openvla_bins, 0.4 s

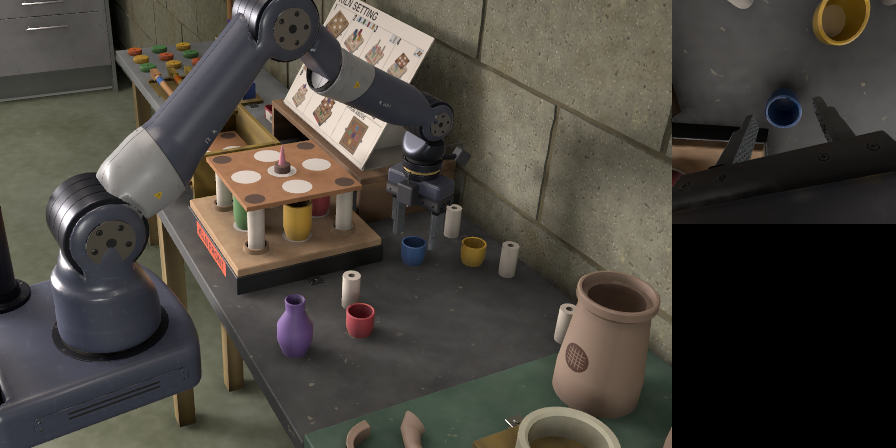R 142 19 1413, -3 87 49, 73 36 -58, 68. Base. Camera 760, 3 -87 -49

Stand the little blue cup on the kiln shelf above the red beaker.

128 141 136 128 128 128 88 128 128 128
